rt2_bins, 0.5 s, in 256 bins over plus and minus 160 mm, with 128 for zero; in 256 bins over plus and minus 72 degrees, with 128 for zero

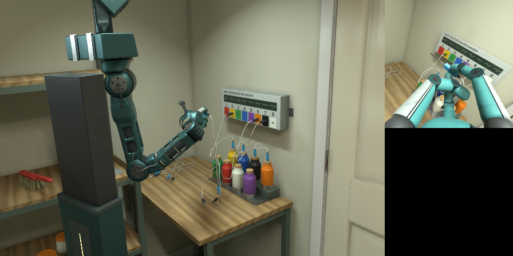R 464 -96 441, 99 16 5, 16 -98 -7, 19, tips 0 29 106, 10 6 152, -11 6 152. Base. Camera -727 -948 755, 77 59 -25, 60 -80 -5

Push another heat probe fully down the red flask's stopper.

0 144 119 80 60 109 111 229 128 128 128 128 128 128 128 128 128 128 128 128
